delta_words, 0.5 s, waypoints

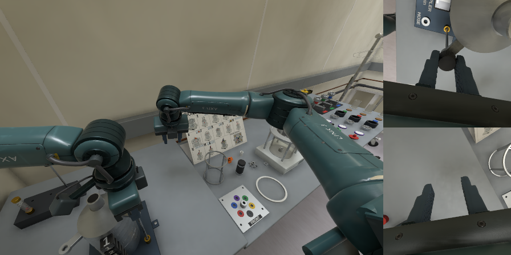R -74 350 433, -7 94 34, 98 1 18, 42. L -139 355 175, 1 100 1, -51 -1 86, 24. Base. Camera 573, 0 56 83, 100 0 0

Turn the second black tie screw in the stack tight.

R away 1 tipnear 1 L away 2 tipnear 1 ccw 33 open 15 B500500500
